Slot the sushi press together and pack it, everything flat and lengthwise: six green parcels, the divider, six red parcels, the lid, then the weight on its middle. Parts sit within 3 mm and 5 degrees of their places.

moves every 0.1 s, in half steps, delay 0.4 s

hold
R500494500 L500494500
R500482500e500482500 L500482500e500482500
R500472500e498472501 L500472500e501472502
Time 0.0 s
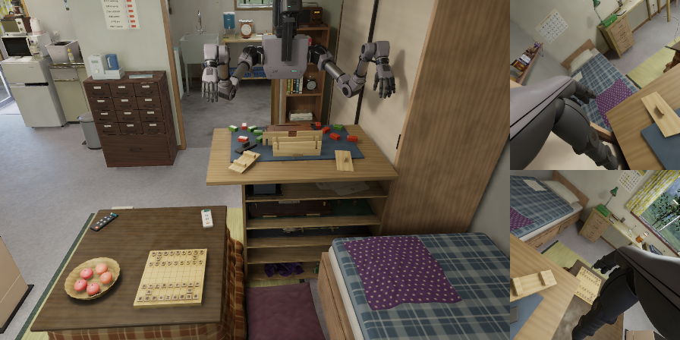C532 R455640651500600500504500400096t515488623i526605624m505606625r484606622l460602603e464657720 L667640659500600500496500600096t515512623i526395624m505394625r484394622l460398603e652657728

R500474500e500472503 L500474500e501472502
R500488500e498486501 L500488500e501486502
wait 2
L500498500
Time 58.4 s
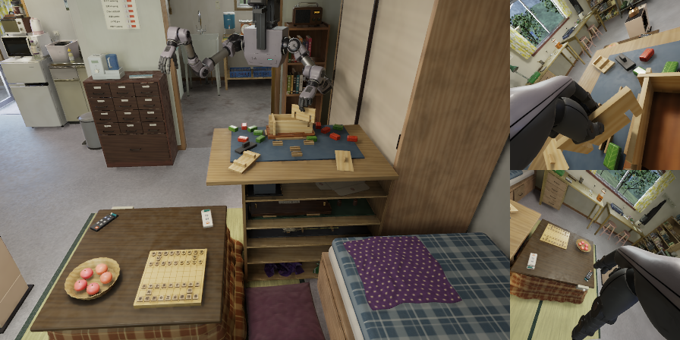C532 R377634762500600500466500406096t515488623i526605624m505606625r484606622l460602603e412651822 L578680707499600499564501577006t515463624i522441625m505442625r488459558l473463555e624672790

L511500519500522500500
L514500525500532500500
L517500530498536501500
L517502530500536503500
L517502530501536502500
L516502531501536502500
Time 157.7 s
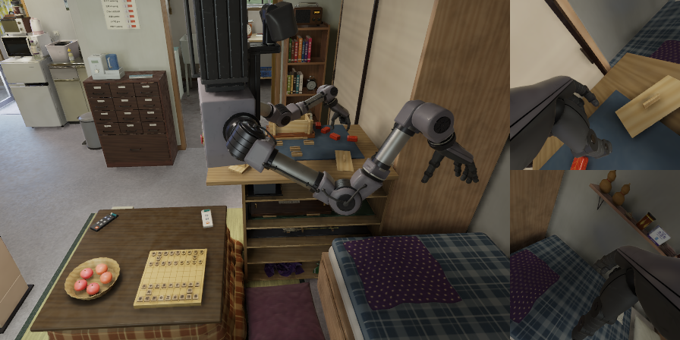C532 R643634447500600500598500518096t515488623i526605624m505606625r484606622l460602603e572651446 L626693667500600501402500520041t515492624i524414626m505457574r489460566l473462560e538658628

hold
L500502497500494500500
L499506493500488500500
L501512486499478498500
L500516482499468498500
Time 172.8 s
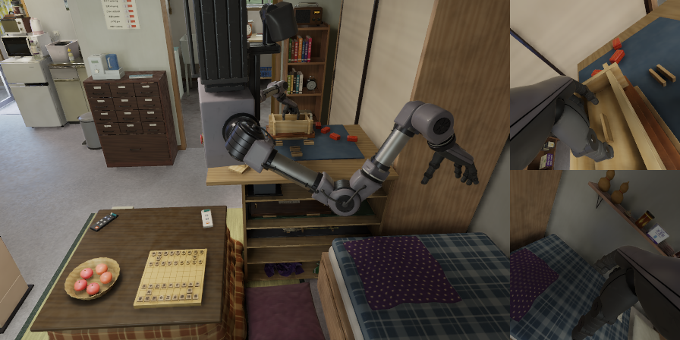C532 R642634445500600500599500517096t515488623i526605624m505606625r484606622l460602603e572651445 L563702728501600499402501481050t515498625i524409626m505457574r489460566l473462559e494651659

L551492418500520500500
L549494419500518500500
L541494437499514498500
L526496457499510498500
L514498480498506501500
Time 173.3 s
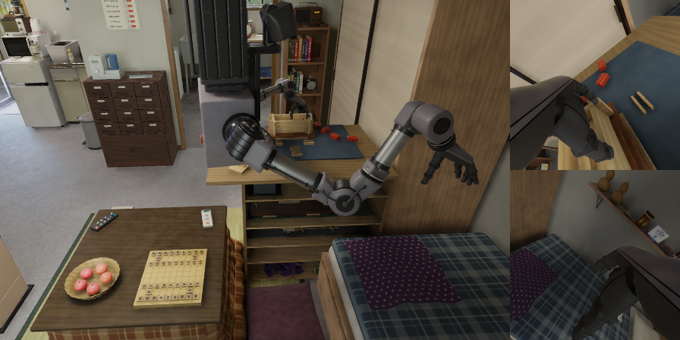C532 R642634445500600500599500517096t515488623i526605624m505606625r484606622l460602603e572651445 L574695710501600500400501496051t515499625i524409626m505457574r489460566l473462559e488652659

hold
L500500500500500500500
hold
hold
hold
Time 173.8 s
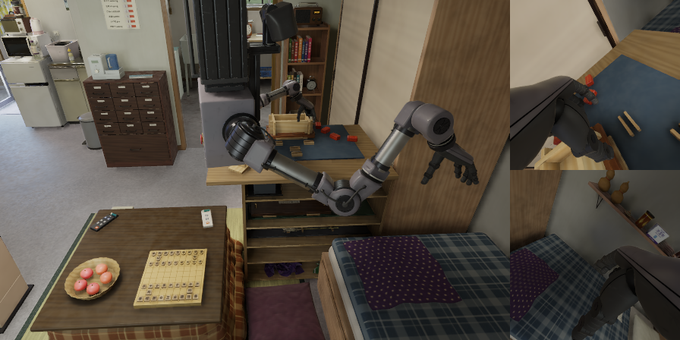C532 R642634445500600500599500517096t515488623i526605624m505606625r484606622l460602603e572651446 L582694697500600499400501507051t515499625i524409626m505457574r489460566l473462559e492657656

B500503500
B501511500
B502520500
B502530500
B502538501
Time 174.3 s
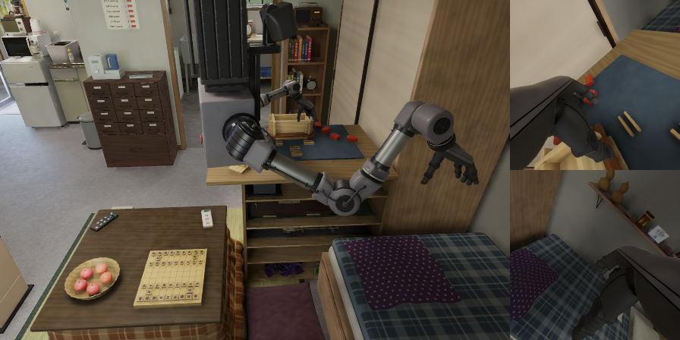C532 R642634445500600500599500517096t515488623i526605624m505606625r484606622l460602603e572651445 L582694697501600499400501506051t515499625i524409626m505457574r489460566l473462559e492657656

B503547501
B504553500
B505558500
B505563500
B505567500
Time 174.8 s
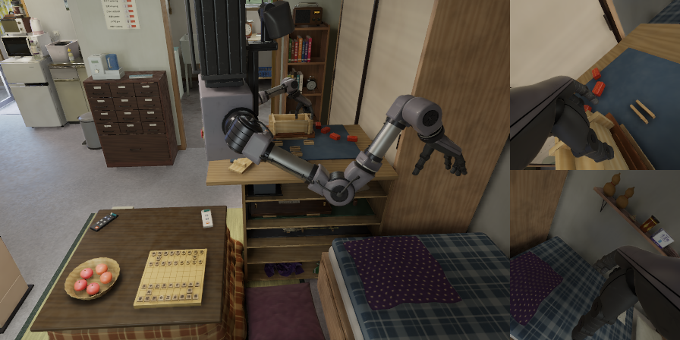C532 R641634457500600500599500517096t515488623i526605624m505606625r484606622l460602603e571651458 L581694709501600499400501506051t515499625i524409626m505457574r489460566l473462559e490657668

B505568500
B505568500
B505568501
B505565501
B505562500
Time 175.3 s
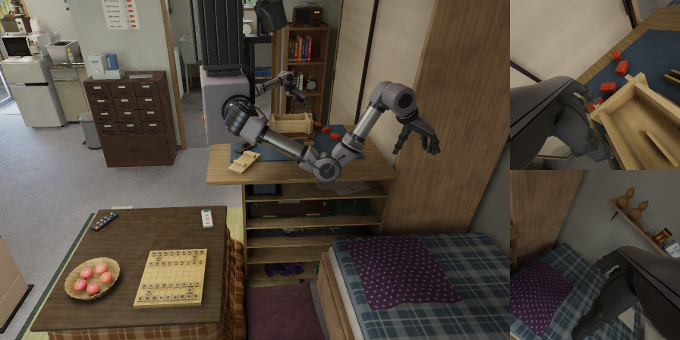C532 R638634494500600500599500517096t515488623i526605624m505606625r484606622l460602603e568651490 L577694746501600499400501506051t515499625i524409626m505457574r489460566l473462559e487657701

B504557500
B503552500
B503545500
B503537500
B502528500
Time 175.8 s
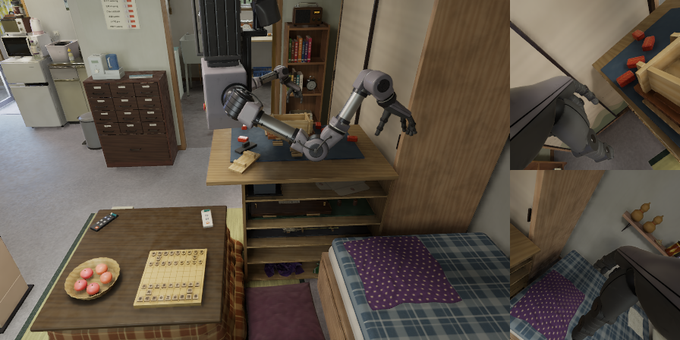C532 R635634527500600500599500517096t515488623i526605624m505606625r484606622l460602603e565651527 L574694779501600499400501506051t515499625i524409626m505457574r489460566l473462559e483657737

B501519500
B501510500
hold
hold
hold
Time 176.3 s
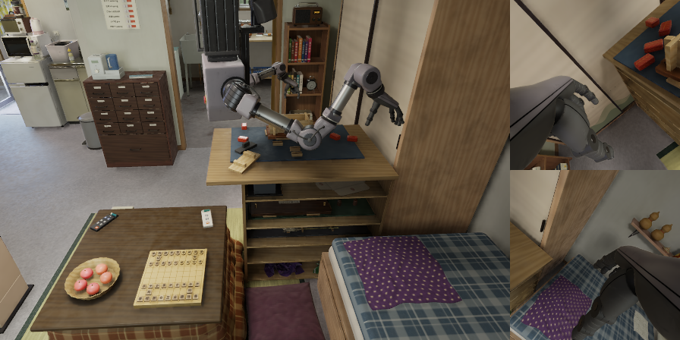C532 R632634550500600500599500517096t515488623i526605624m505606625r484606622l460602603e562651550 L571693802501600499400501506051t515499625i524409626m505457574r489460566l473462559e481657760

hold
L502500499
L508504485500504500500
L520508468500508500500
L537514442500512500500
L549516422500516500500
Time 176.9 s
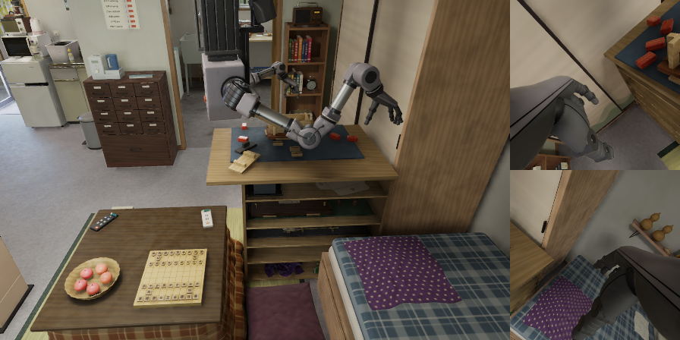C532 R632634552500600500599500517096t515488623i526605624m505606625r484606622l460602603e562651552 L571694804501600499400501506051t515499625i524409626m505457574r489460566l473462559e481657762

L556520411500520500500
L557522410500522500500
L557520407500522500500
L559520406500522500500
L557522407500520500500
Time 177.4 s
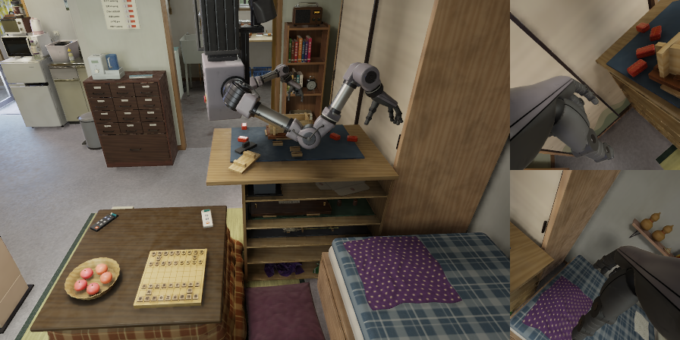C532 R632634552500600500599500517096t515488623i526605624m505606625r484606622l460602603e562651552 L579696792501600499401501515051t515499625i524409626m505457574r489460566l473462559e486663758

L557522407500520500500
L557520407500522500500
L557520407500522500500
L557522407500520500500
L556522408500520500500
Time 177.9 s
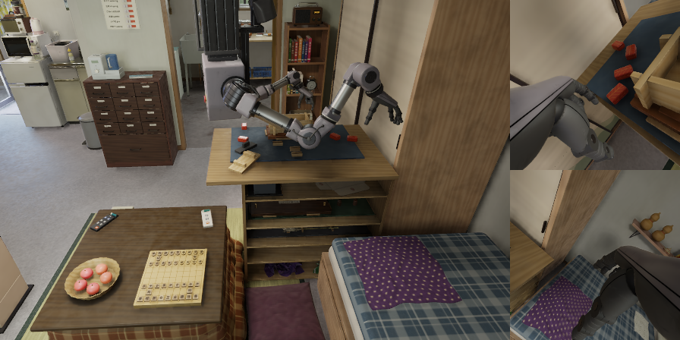C532 R632634552500600500599500517096t515488623i526605624m505606625r484606622l460602603e562651552 L594702767500600499406501534051t515499625i524409626m505457574r489460566l473462559e503674742

L557520410500520500500
L557520410500520500500
L556520408502522499500
L554520409502522499500
L557520410500520500500
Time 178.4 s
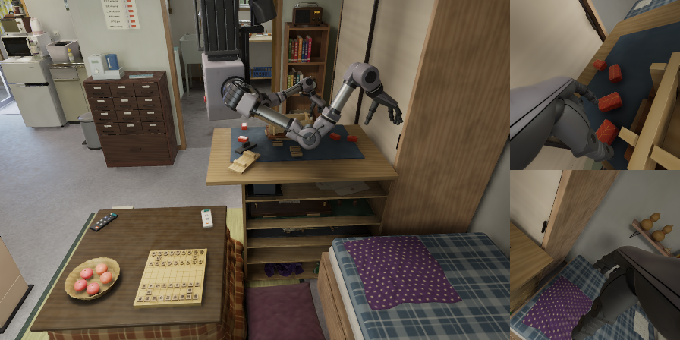C532 R632634552500600500599500517096t515488623i526605624m505606625r484606622l460602603e562651552 L610708742500600499415501552051t515499625i524409626m505457574r489460566l473462559e519676723

L554518415500518500500
L541514434502514499500
L526510457502510499500
L512504480
L503500495
